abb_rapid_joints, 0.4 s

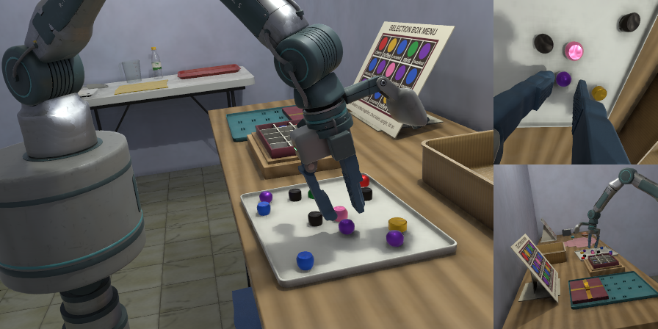R joints 58 47 87 15 36 39, 414 -549 53, 22 -8 -97, 92 -31 23, 32. Torso joints 157. Base. Camera -7 -1086 376, 39 86 -33, 89 -44 -11
MoveAbsJ [58.2,47.1,87.2,14.7,35.7,39.2], vmax, fine, tool0;
g_MoveTo 31.9;
Set_torso [156.7];
Set_base [0.0,0.0,0.0];

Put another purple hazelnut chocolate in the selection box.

MoveAbsJ [58.2,49.1,87.3,15.5,33.8,38.3], vmax, fine, tool0;
Set_base [0.1,0.2,0.0];
